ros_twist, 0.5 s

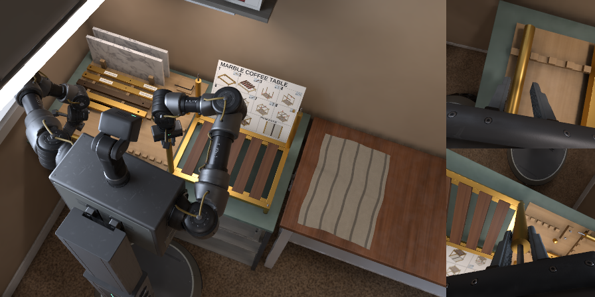R 385 45 319, 0 -1 -100, -68 73 0, 26. L 350 548 92, -4 42 -91, 100 10 0, 35. Base. Camera -343 -457 1849, 46 17 -87, 44 -90 5

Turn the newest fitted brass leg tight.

right_twist: {linear: {x: 0.001, y: 0.001, z: 0.000}, angular: {x: -0.01, y: 0.02, z: 1.67}}
right_gripper: {position: 0.036}
left_twist: {linear: {x: 0.000, y: 0.000, z: 0.000}, angular: {x: 0.00, y: 0.00, z: 0.00}}
left_gripper: {position: 0.035}
cmd_vel: {linear: {x: 0.000, y: 0.000}, angular: {z: 0.000}}
